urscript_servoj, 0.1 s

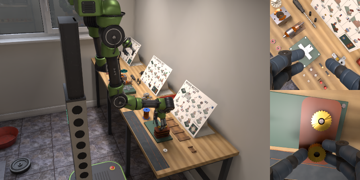R joints 3 -1 82 39 -93 72, 431 -159 96, 1 -1 -100, 23 -97 1, 22, tips 0 -19 144, 12 19 145, -12 20 146. L joints 52 8 122 46 -103 98, 438 545 404, 32 28 -91, 73 -68 5, 32, tips 0 25 145, 12 -24 147, -12 -24 147. Torso joints 819. Base. Camera -198 -1322 1074, 31 83 -47, 94 -34 3
servoj([0.0509, -0.0193, 1.4366, 0.6734, -1.6195, 1.2485]) # right
rq_move(211) # right
set_thumb([0.000, -0.019, 0.144]) # right
set_index([0.012, 0.019, 0.145]) # right
set_middle([-0.012, 0.020, 0.146]) # right
servoj([0.9020, 0.1387, 2.1363, 0.7974, -1.7944, 1.7166]) # left
rq_move(191) # left
set_thumb([0.000, 0.025, 0.145]) # left
set_index([0.012, -0.024, 0.147]) # left
set_middle([-0.012, -0.024, 0.147]) # left
set_torso([0.819])
set_base([0.000, 0.000, 0.0000])

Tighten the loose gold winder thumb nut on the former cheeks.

servoj([0.0131, 0.0628, 1.3454, 0.5448, -1.8603, 0.8995]) # right
rq_move(220) # right
set_thumb([0.000, -0.015, 0.143]) # right
set_index([0.012, 0.015, 0.145]) # right
set_middle([-0.012, 0.015, 0.145]) # right
servoj([0.9037, 0.1383, 2.1370, 0.7986, -1.7953, 1.7162]) # left
rq_move(192) # left
set_thumb([0.000, 0.024, 0.145]) # left
set_index([0.012, -0.024, 0.146]) # left
